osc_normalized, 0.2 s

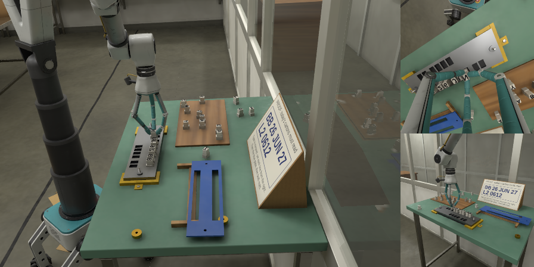R 115 -478 61, -3 -2 -100, 95 -30 -2, 11, tips 0 -14 199, 6 4 196, -14 8 199. Base. Camera -578 -1353 680, 63 59 -50, 66 -75 -5

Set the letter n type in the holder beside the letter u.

[0.011, -0.002, -0.006, 0.000, 0.000, 0.000, 1.00, 0.000, 0.000, 0.000, 0.000, 0.000, 0.000, 0.000, 0.000, 0.000, 0.000, 0.000, 0.000]
